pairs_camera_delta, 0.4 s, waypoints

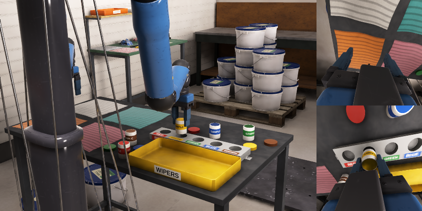R 94 68 1624, 3 96 29, 81 15 -57, 45. L -426 -71 1916, 3 95 30, 80 16 -58, 94. Base. Camera 1485, -3 -95 -30

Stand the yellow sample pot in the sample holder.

R: position x=+1 y=+6 z=+3 rotation rx=+0.2 ry=+0.3 rz=+0.1 grip=-10 | L: position x=+0 y=+0 z=+0 | base forward=+0 left=+0 turn_left=+0.0
